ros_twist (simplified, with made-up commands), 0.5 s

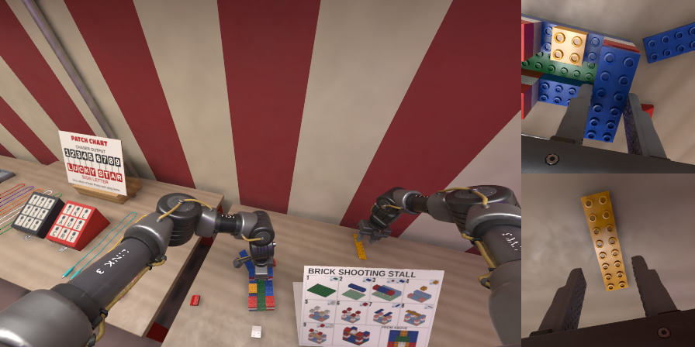R 500 -533 71, 1 0 -100, -26 -96 0, 46. L 409 -37 78, 1 0 -100, 100 -8 1, 31. Base. Head -6 40. Camera 129 -8 827, 76 -8 -64, -10 -99 0

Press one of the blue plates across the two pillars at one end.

right_twist: {linear: {x: 0.000, y: 0.000, z: 0.000}, angular: {x: 0.00, y: 0.00, z: 0.00}}
right_gripper: {position: 0.046}
left_twist: {linear: {x: 0.000, y: -0.001, z: 0.024}, angular: {x: 0.00, y: 0.00, z: 0.00}}
left_gripper: {position: 0.000}
cmd_vel: {linear: {x: 0.000, y: 0.000}, angular: {z: 0.000}}
head: {pan: 0.00, tilt: 0.00}
